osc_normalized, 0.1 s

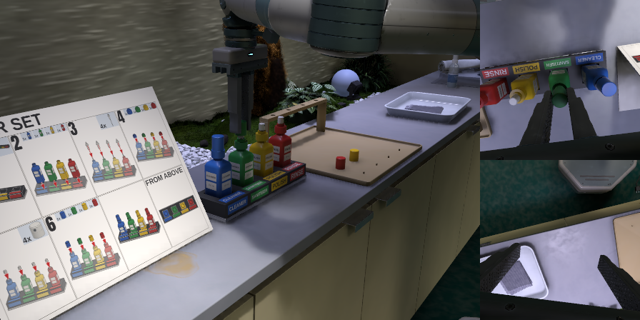R 481 -260 309, 0 0 -100, 14 99 0, 128. L 484 588 168, 0 0 -100, -24 97 0, 23. Base. Camera -354 1265 458, 74 -60 -32, -63 -78 1

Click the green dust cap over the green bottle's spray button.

[0.000, 0.000, 0.000, 0.000, 0.000, 0.000, -1.00, 0.001, -0.001, -0.016, 0.000, 0.000, 0.000, 1.00, 0.000, 0.000, 0.000]
